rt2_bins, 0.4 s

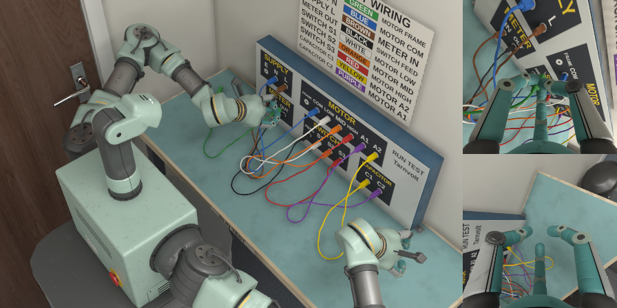R 486 -371 199, 64 -6 -77, -76 6 -64, 29, tips 0 -23 146, 20 12 146, -20 11 146. L 580 169 197, 84 -1 -54, 54 0 84, 2, tips 0 5 141, 11 -2 144, -11 -3 144. Base. Camera -262 -752 1411, 40 54 -75, 78 -62 -3

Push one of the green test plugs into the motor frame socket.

0 128 128 128 128 128 128 202 128 128 128 128 128 128 128 128 128 152 121 126 128 129 128 205 128 129 129 128 128 128 129 127 127 128 128 128
